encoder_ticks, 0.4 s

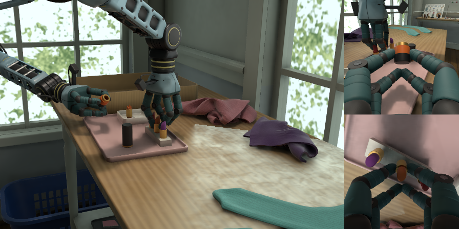R joints -60 131 29 76 -59 60 90, 523 -418 805, 0 0 -100, -15 99 0, 12, tips 19 -14 130, 19 14 131, -19 6 128, -19 -6 128. L joints 52 0 -90 73 -149 -7 -68, 422 -290 837, 19 -98 -7, -98 -19 0, 18, tips 18 18 130, 19 -16 130, -19 -5 130, -19 5 130. Torso joints 603. Camera -101 -1163 1126, 63 72 -29, 75 -66 2
1360,3542,2373,2917,1382,2734,3070,12,19,-14,130,19,14,131,-19,6,128,-19,-6,128,2642,2052,1024,2883,356,1967,1270,18,18,18,130,19,-16,130,-19,-5,130,-19,5,130,603

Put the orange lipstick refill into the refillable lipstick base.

1419,3498,2405,2924,1423,2829,3035,0,19,14,113,19,-26,100,-19,-25,104,-19,25,104,2642,2052,1023,2882,356,1967,1270,3,18,5,126,20,5,121,-19,14,119,-19,-13,119,603
